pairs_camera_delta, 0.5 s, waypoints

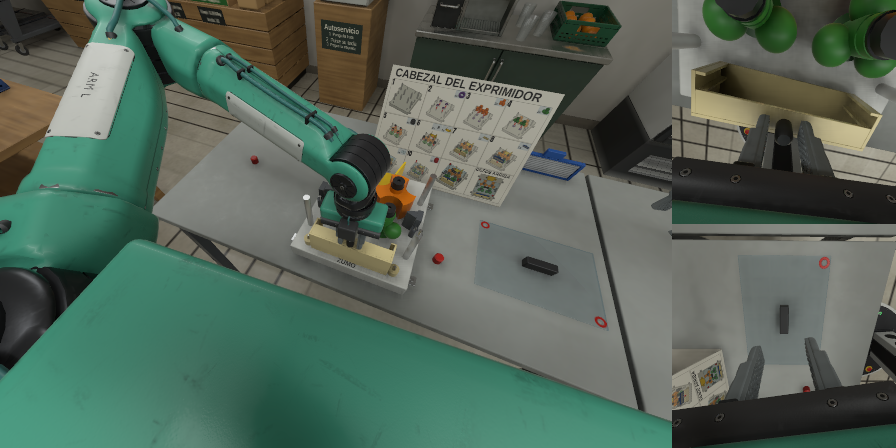R 551 -11 378, 0 55 84, -20 82 -53, 44. L 31 35 499, 0 54 84, 95 27 -18, 31. Base. Camera 1387, 0 -54 -84

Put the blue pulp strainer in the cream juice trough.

R: position x=-10 y=-111 z=+46 rotation rx=+0.0 ry=-16.6 rz=-25.9 grip=+27 | L: position x=-32 y=-42 z=-27 | base forward=+0 left=+0 turn_left=+0.0
